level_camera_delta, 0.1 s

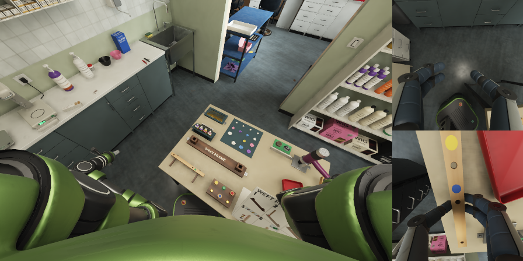R 771 899 71, 3 100 4, -82 0 57, 15, tips 0 -16 143, 12 17 146, -12 17 146. L -509 753 259, -36 87 34, 68 0 73, 48, tips 0 33 145, 12 -32 147, -12 -32 147. Base. Camera 955, 0 86 51, 100 0 0

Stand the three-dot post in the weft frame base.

R519471486495512497485t500527485i500475489m500475489 L500500500500500500501t500500500i500500500m500500500 B500500500
